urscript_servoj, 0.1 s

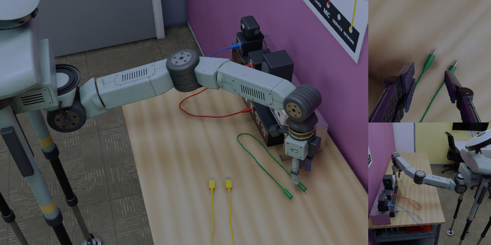R joints -1 101 85 57 84 94 169, 816 -326 68, 6 -7 -100, -72 -69 0, 44. Torso joints 579. Base. Camera 388 -1043 1081, 12 69 -71, 97 -23 -6
servoj([-0.0144, 1.7616, 1.4917, 0.9946, 1.4666, 1.6462, 2.9510])
rq_move(161)
set_torso([0.579])
set_base([0.000, 0.000, 0.0000])

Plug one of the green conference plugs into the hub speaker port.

servoj([-0.0104, 1.7621, 1.4948, 0.9825, 1.4750, 1.6368, 2.9641])
